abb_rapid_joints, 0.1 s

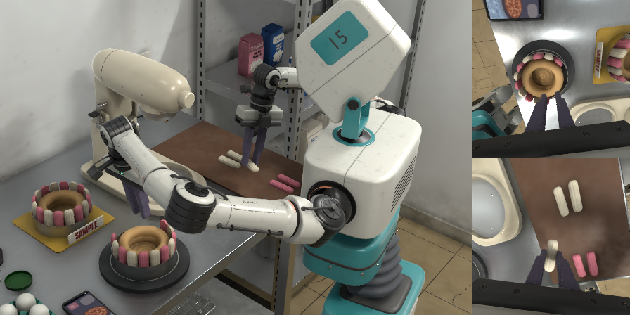R joints 84 49 -69 116 -84 94 -76, 411 -151 90, 4 22 -98, -60 -78 -20, 24. L joints 121 49 -114 83 -58 88 110, 498 272 148, -4 -23 -97, 99 -17 0, 20. Torso joints 349. Camera -344 1414 1204, 38 -75 -54, -88 -47 3
T_ROB_R: MoveAbsJ [84.0,48.9,-69.3,115.5,-83.6,93.8,-76.2], vmax, fine, tool0;
T_ROB_R: g_MoveTo 24.4;
T_ROB_L: MoveAbsJ [120.9,49.1,-113.8,82.6,-57.9,88.5,110.1], vmax, fine, tool0;
T_ROB_L: g_MoveTo 19.9;
Set_torso [348.7];

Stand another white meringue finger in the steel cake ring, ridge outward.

T_ROB_R: MoveAbsJ [82.0,46.4,-67.9,117.0,-83.9,87.2,-60.2], vmax, fine, tool0;
T_ROB_R: g_MoveTo 24.0;
T_ROB_L: MoveAbsJ [119.1,51.8,-109.9,86.5,-54.9,87.5,94.4], vmax, fine, tool0;
